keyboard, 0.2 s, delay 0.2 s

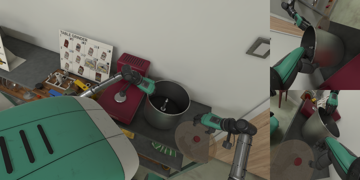R 410 694 313, 8 99 10, -74 -1 67, 49, tips 15 15 124, 22 79 126, 4 78 126, -13 79 122, -28 80 109. L 129 661 511, 21 88 42, -89 0 45, 0, tips 20 -42 123, 21 -54 126, 6 -52 125, -12 -53 122, -27 -51 109. Base. Camera 833, 6 78 62, 100 -8 0

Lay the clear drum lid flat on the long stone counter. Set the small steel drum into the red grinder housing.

R> a15 r35 w23 i4 q4 l3 x1
